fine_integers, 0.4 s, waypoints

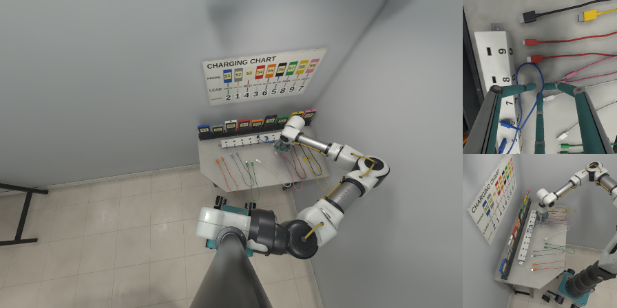R 545 -221 24, 0 0 -100, -98 19 0, 15, tips 0 -15 199, 12 7 198, -11 7 199. Base. Camera 37 3 1084, 35 8 -93, 20 -98 0
54514,-22111,2444,20004,-24212,-67,1529,0,-1532,19881,1170,690,19845,-1149,658,19856,0,0,0

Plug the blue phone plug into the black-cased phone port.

54514,-22137,3288,20003,-24214,-72,2437,0,-1832,19981,1570,890,19945,-1629,921,19951,-1,6,0
